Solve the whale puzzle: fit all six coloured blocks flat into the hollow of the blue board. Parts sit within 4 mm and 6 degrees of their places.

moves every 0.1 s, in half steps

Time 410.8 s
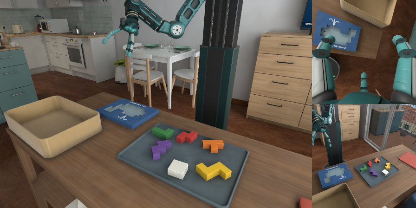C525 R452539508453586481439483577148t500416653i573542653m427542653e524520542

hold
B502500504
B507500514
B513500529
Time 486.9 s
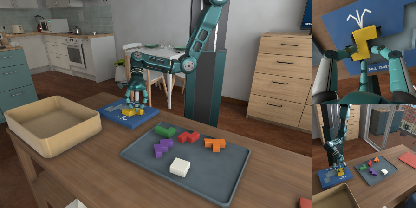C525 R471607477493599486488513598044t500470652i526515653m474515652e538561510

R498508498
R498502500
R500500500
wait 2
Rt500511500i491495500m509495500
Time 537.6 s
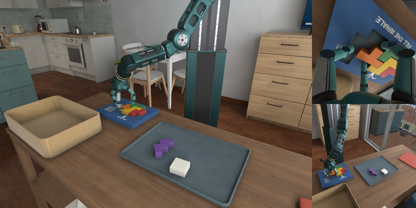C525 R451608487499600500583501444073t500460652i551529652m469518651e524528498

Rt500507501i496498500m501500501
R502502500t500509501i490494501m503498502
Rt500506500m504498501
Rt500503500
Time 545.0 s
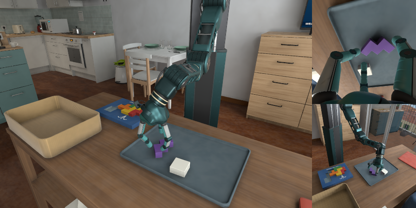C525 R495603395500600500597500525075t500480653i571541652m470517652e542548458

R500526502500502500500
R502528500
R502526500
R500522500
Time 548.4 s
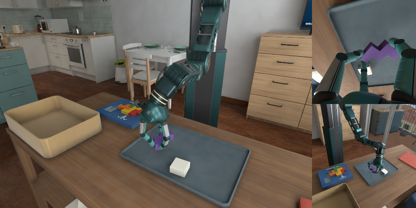C525 R495602396499600499597501523057t500489653i564537652m477513653e542549460

R474468555486512510500
R464456573478518515500
R459456587477520517500
R455460592477520519500
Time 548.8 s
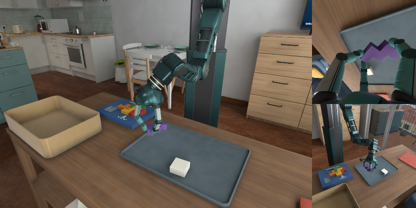C525 R488593410489598485599513511057t500489653i564537652m477513653e544560474

R455468594481522517500
R453476594486524514500
R451486594492522508500
R451492594498522504500
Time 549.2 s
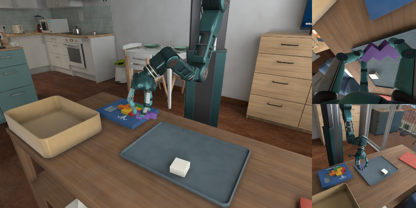C525 R477588430476594477597523493057t500489653i564537652m477513653e547566487

R451496594502524502500
R451498594502524500500
R451502596502524500500
R451504594502524500500
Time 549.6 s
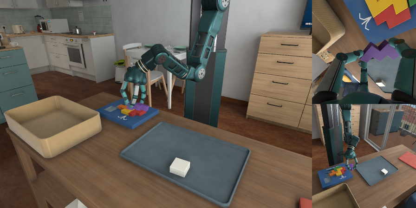C525 R466588450472594482594524476057t500489653i564537652m477513653e545567494

R449508594504522498500
R449512594506522492500
R449518592507522484500
R449526590509522478500
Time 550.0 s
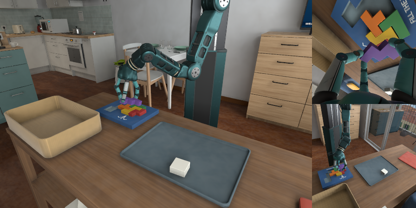C525 R455590471476596489590519462057t500489653i564537652m477513653e539566497

R449534588509520474500
R453538584509518472500
R462534569507514476500
R472528553505510484500
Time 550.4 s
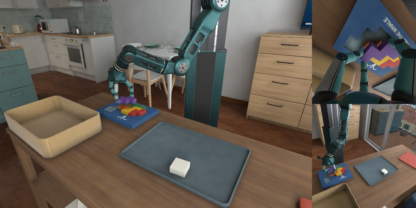C525 R446598488494600497587503451057t500489653i564537652m477513653e525560500

R481520535504508490500
R489512520
R494504510500502498500
R498502506
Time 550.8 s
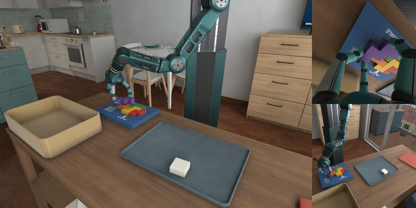C525 R443601494500600499585500447057t500489653i564537652m477513653e521558501

hold
hold
hold
R500502498
R502504498500500498500
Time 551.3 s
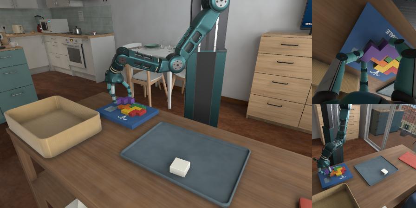C525 R443602494500600499585499447057t500489653i564537652m477513653e521558501

R502506500
R500508500
R500510500
R500510500
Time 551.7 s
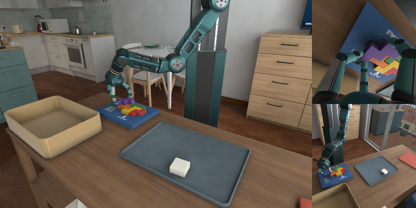C525 R443603494501600499585499447057t500489653i564537652m477513653e521558501

R500510498
R500510498
R500510500
R500510500
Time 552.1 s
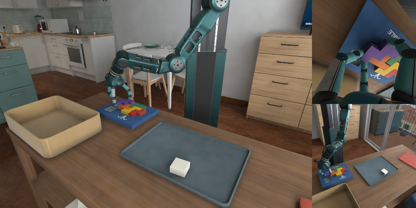C525 R443606494501600499585499447057t500489653i564537652m477513653e521558501

R502510500
R502508500
R500508500
R500508502
